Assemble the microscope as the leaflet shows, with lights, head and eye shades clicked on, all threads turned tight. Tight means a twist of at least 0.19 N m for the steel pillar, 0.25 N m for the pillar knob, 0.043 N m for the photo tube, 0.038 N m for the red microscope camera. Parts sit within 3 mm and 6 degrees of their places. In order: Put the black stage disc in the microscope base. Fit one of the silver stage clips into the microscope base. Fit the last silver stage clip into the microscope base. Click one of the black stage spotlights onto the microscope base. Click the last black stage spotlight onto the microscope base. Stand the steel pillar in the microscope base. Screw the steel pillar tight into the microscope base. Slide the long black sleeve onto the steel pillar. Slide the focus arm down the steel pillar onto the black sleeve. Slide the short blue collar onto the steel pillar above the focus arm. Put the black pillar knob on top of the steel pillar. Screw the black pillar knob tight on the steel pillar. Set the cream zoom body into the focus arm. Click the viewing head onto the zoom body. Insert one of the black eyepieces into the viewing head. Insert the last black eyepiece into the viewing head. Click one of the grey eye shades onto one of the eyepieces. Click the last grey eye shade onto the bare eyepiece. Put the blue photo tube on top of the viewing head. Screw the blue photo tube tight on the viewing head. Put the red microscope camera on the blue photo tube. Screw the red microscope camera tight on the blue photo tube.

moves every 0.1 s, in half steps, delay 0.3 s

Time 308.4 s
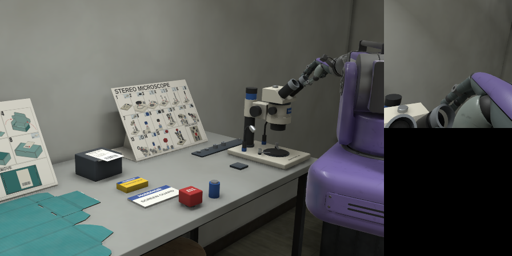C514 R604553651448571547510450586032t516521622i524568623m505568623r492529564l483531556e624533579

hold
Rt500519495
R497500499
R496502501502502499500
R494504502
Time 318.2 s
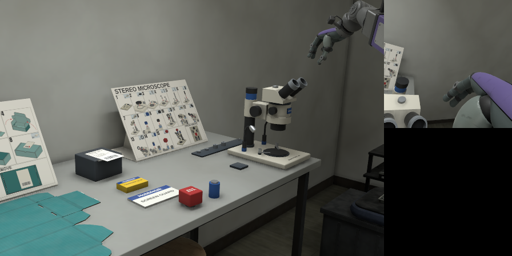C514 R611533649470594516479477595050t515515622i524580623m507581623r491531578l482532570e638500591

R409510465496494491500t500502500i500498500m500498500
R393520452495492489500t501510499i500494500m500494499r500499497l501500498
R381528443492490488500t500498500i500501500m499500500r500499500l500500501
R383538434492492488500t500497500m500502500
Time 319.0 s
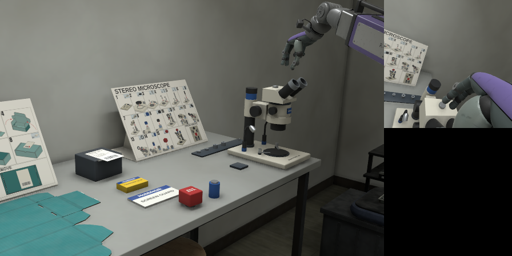C514 R581540635479597509470485594043t515519621i524577623m506577622r492531578l482532570e612502583

R408564417496492491500
R414570416496492493500
R418574415496494493500
R422576413496494493500
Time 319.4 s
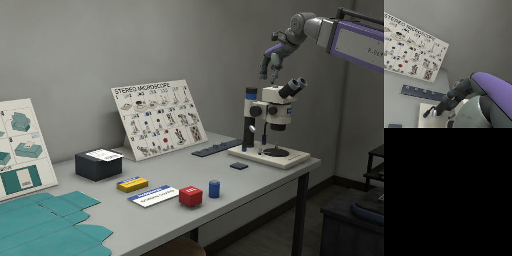C514 R561551619487599505464490593045t515518621i524578623m506578622r492531579l482532571e594509572

R426578412497494495500
R431580412497494495500
R435582414497494495500
R438586412497496495500
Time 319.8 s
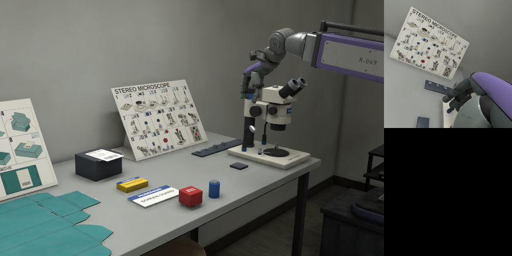C514 R544566602492600502460495592045t515518621i524578623m507578622r492531579l482532571e579520559

R442588411498496497500
R446590413498496497500
R450590415498496497500
R458584427498496497500
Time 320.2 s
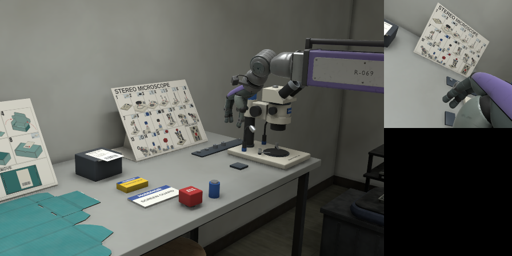C514 R530583585496600501457498590045t515518621i524578623m507578622r492531579l482532571e568533546

R466576436
R477564452499498498500
R485554467
R493542483
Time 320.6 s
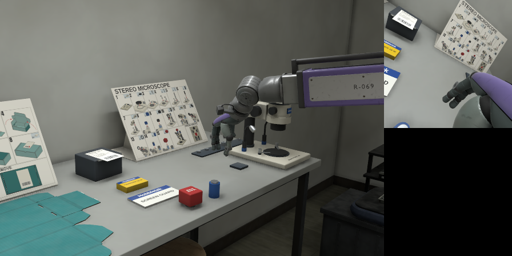C514 R520601568499600500455499589045t515518621i524578623m507578622r492531579l482532571e558547533

R498532494
R502516499
hold
hold
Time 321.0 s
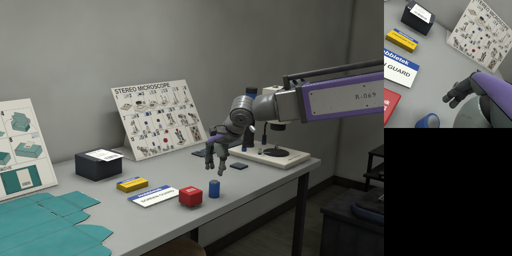C514 R516613560500600500454500589045t515518621i524578623m507578622r492531579l482532571e555556528

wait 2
R504498502
hold
R502498503
hold
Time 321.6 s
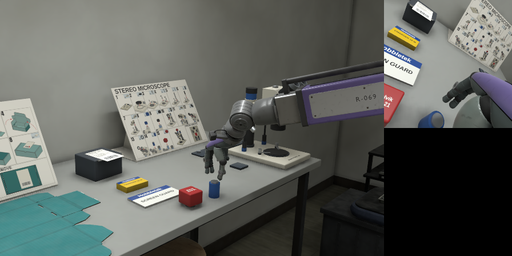C514 R516615560500600500454500589045t515518621i524578623m507578622r492531579l482532571e555558528

hold
R503498501
R503500501
R503510501
R503522501
R502532499
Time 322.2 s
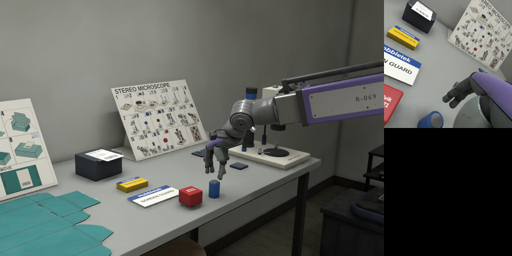C514 R516615560500600500454500589045t515518621i524578623m507578622r492531579l482532571e555558528

R502534499
R500530500
R501524502t500501500i500498500m500499500
R501514502t500505500i500495500m500496500
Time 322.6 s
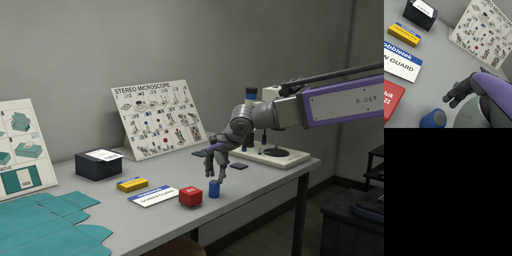C514 R516619560500600500454500589045t515518621i524578623m507578622r492531579l482532571e555561528

R503504501i500495500
R503500501i500495500m500496500
Rt500503500i500495500m500496500
Ri500495500m500496500
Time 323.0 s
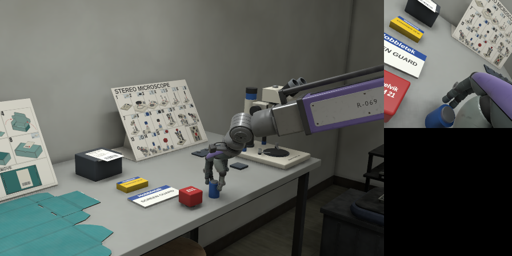C514 R516624560500600500454500589042t515519621i524576623m506576622r492531579l482532571e554566528

Rt500503500i500495500m500496500
Rt500503500i500495500m500496500
Rt500499501i499500500m500496501
Rt500499500m500498500
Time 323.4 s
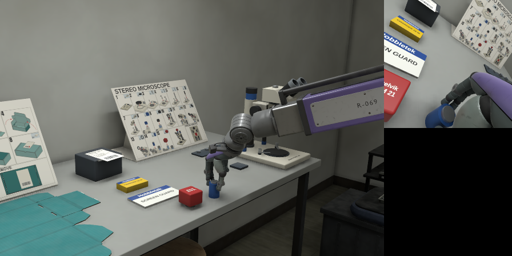C514 R516624560500600500454500589031t515523622i524570623m506571622r492531579l482532571e554566528

Rt500506499i499495499r500500498l501500499
Rt501513497i500491499m500497498r500499496l501500497
Ri500492499r500499496l502499496
Rt501512497i499492499m500495499r500499496l502499496
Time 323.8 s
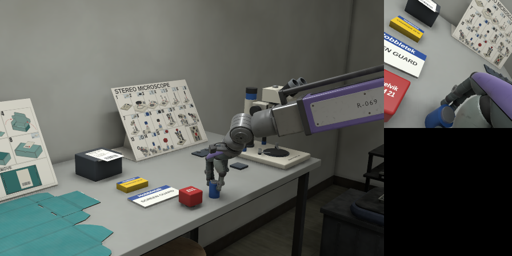C514 R516624560500600500454500589030t515523622i523569623m506568623r492531579l482532571e554566528

Rr500499496l502499496
Rr500499496l501499496
R504490502t501513497m499495498r500499496l501499496
R506472506r500499496l501500497
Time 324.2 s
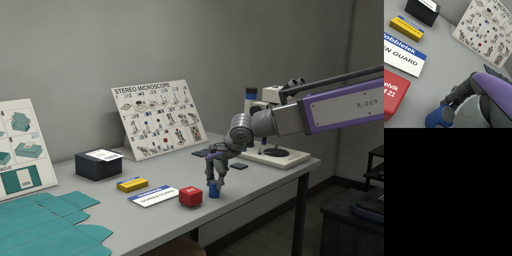C514 R516624560500600500454500589027t515525622i524567623m507567623r492530575l483531566e554566528

R513450520t502514496i499492498r500499496l501500497
R524432539r500499496
R538422559500498500500t502515496i499491498m500495498r500499496l500500498
R549416576t502516495i499490498m500494498r500500496l500501499
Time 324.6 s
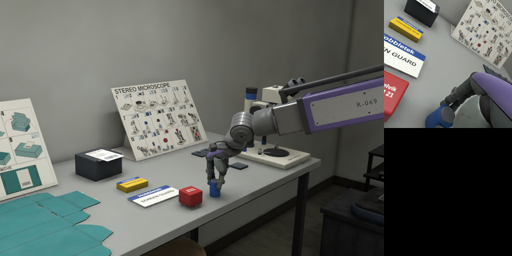C514 R517622561500600500454500589027t515524622i524566623m506567623r492529570l484530561e555564528

R555414586500496500500l500501499
R559414591l500501499
R560414592500498500500r499500497
R558414593500498500500
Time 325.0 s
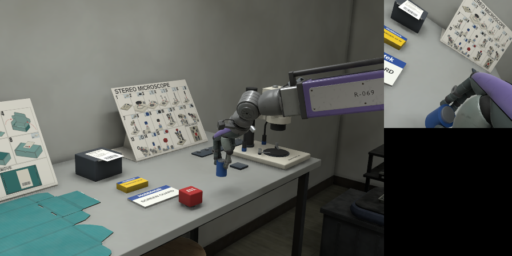C514 R523608571500600500453500588026t515525622i524567623m506567623r492528567l484530558e561552537

R558414593502498499500
R554416591502498499500
R554416591503498501500
R556414593
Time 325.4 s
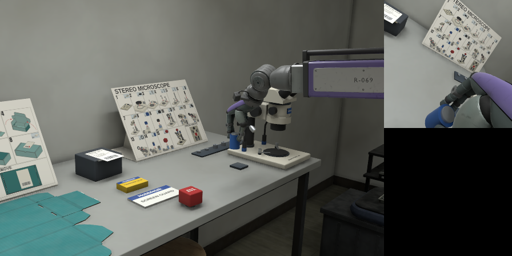C514 R535591590500600499451501587026t515525622i524567623m506567623r492528564l483531556e571538552

R556416593500498500500
R557418594500496500500
R559422598
R560428599502498499500
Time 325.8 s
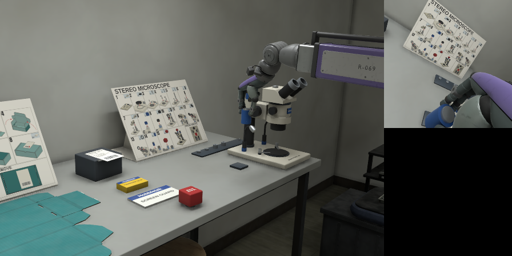C514 R545574608500600500450500586026t515525622i524567623m506567623r492528564l483531556e579525567

R562434603502498499500
R565440603502496499500
R566448601501496502500
R563458597
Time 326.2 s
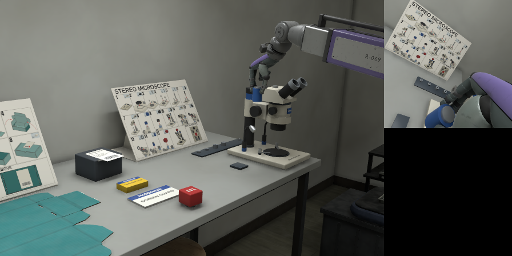C514 R557558627500600499448501585026t515525622i524567623m506567623r492528564l483531556e588512585

R557470587501498502500
R550482577502498499500
R540494560502498499500
R528506541
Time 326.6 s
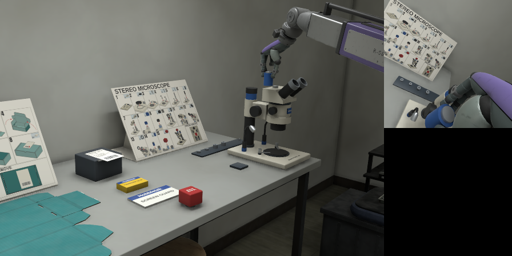C514 R570548648499600499446500584026t515525622i524567623m506567623r492528564l483531556e598503604

R518516524
R509522510i498489498r500501498
R503520501
hold
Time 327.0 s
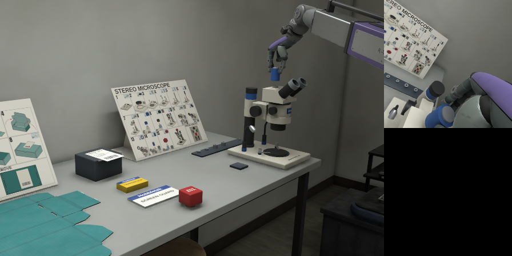C514 R578547661500600499444500583026t515525622i524567623m506567623r492528564l483531556e604501617

hold
hold
hold
hold
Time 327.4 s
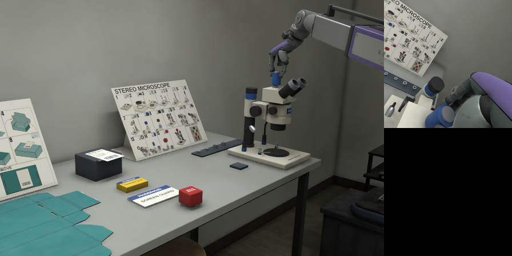C514 R579551662500600500445500583026t515525622i524567623m506567623r492529564l483531556e605505618

R501498497
R499498496
hold
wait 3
R500500500499498503500
